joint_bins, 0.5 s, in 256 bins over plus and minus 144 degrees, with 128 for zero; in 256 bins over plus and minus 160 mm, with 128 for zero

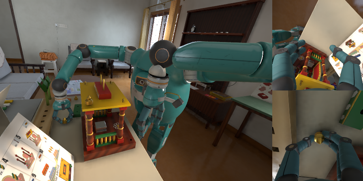R joints 88 58 -102 85 -85 57 49, 506 -272 21, 0 0 -100, -100 10 0, 18, tips 0 -15 145, 12 19 146, -12 20 146. L joints 105 86 -82 122 -73 85 68, 381 260 274, 0 0 -100, 98 17 0, 66, tips 0 42 145, 12 -41 147, -12 -41 147. Torso joints 472. Base. Camera 673 456 539, -67 -63 -38, -72 69 12

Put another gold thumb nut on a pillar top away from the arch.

137 129 130 132 132 135 128 6 128 128 128 128 128 128 128 128 128 128 128 128 128 128 128 128 134 128 128 128 128 128 128 128 128 128 127 128 128 128
